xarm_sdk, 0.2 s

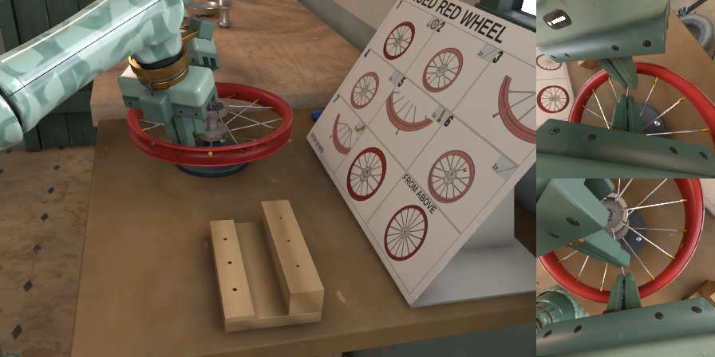R 541 131 75, 3 34 -94, 100 -8 1, 2. L 543 168 81, 39 -47 -79, -84 17 -51, 0. Base. Camera 806 -490 406, -19 84 -50, 97 24 3
right.set_servo_cartesian([540.7, 131.0, 74.8, 179.6, -20.3, 85.7])
right.set_gripper_position(19)
left.set_servo_cartesian([542.7, 167.5, 80.9, -147.2, -19.2, -113.3])
left.set_gripper_position(2)
base.move(0.0, 0.0, 0.0)

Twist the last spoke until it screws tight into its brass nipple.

right.set_servo_cartesian([539.9, 129.8, 74.6, 179.7, -20.1, 85.7])
right.set_gripper_position(0)
left.set_servo_cartesian([544.0, 166.3, 79.1, -137.0, -15.8, -118.6])
